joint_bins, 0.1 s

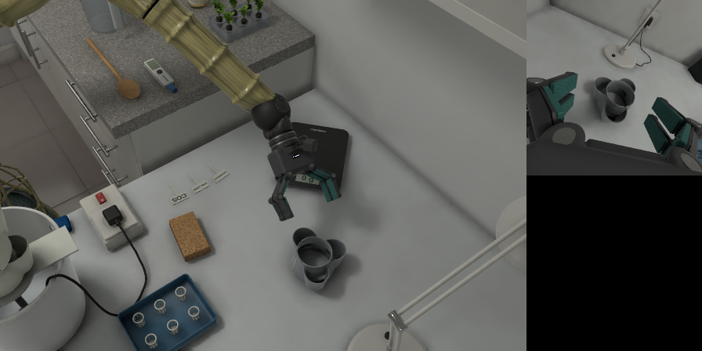R joints 112 14 -40 73 -49 -34 -73, 734 -884 126, -14 -85 -51, -99 10 12, 112. Torso joints 557. Camera 286 -1334 1023, 36 51 -78, 81 -58 0

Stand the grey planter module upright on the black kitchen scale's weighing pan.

130 128 128 132 130 131 134 255 128
